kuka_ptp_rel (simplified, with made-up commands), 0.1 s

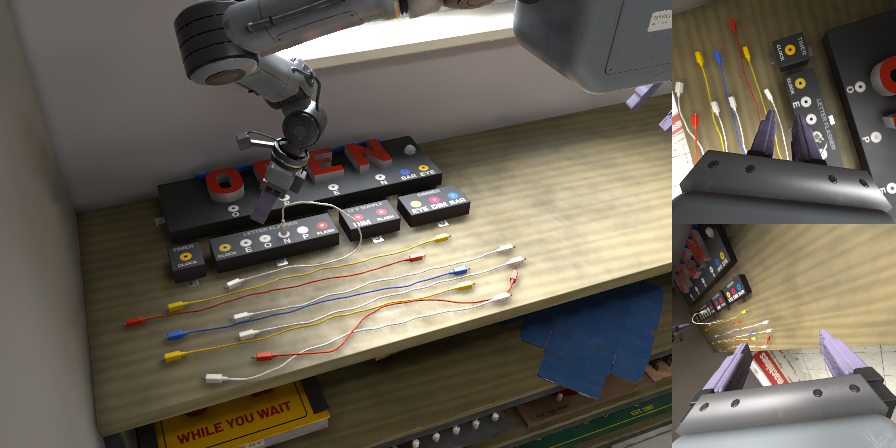R joints -53 50 34 132 -73 -5 -70, 209 -319 240, 13 51 -85, -18 -83 -53, 94. L joints 44 68 -87 104 -63 -50 6, 326 473 118, 10 43 -90, 89 -44 -11, 25. Torso joints 626. Base. Camera -694 686 897, 74 -27 -62, -34 -94 0

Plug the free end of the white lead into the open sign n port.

R: PTP_REL {A1 -0.04, A2 0.00, A3 0.09, A4 -0.02, A5 -0.04, A6 0.04, A7 -0.03}
L: PTP_REL {A1 -0.79, A2 -2.29, A3 0.30, A4 -2.85, A5 -2.38, A6 -1.53, A7 5.21}
